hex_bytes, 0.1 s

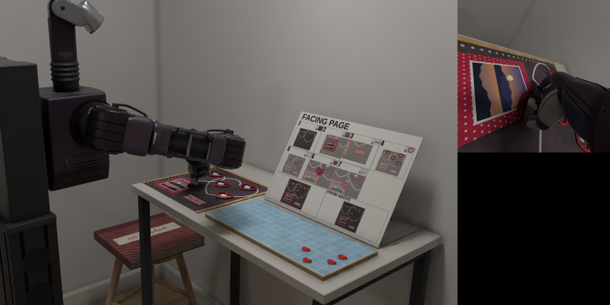R -104 556 1558, 1 100 2, 16 -2 99, 16, tips 14 19 91, 15 58 92, 5 38 54, -9 35 49, -18 34 45. Base. Camera 564, 0 27 96, 100 -1 0

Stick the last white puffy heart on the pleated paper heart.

7FE8057F3800800800CE3800800800800800800800800800800800800800800800800800800
